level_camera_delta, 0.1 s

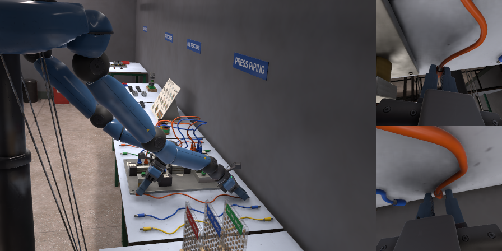R 297 739 1427, 76 64 9, -12 0 99, 24. L -159 724 1372, -52 80 -28, 12 -26 -96, 12. Base. Camera 1559, 2 29 96, 100 -7 0

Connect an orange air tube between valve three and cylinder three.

R500502500500500500500 L499499499500500500488 B500500500
